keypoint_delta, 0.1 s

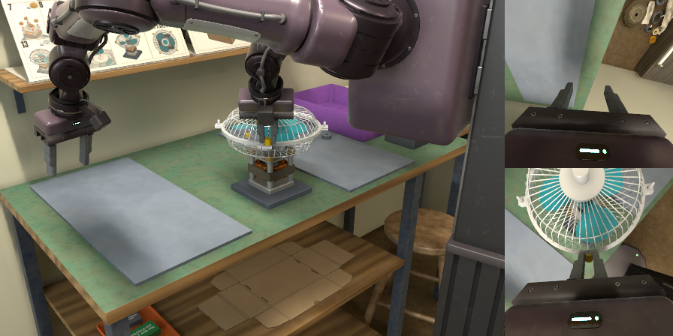R 29 389 1042, 4 91 41, 100 -1 -9, 15. L -366 391 911, -23 96 19, -65 0 -76, 60. Base. Camera 589, 0 41 91, 100 1 0

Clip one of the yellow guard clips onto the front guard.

R500496498486500504516499501 L501500500499500500499500500
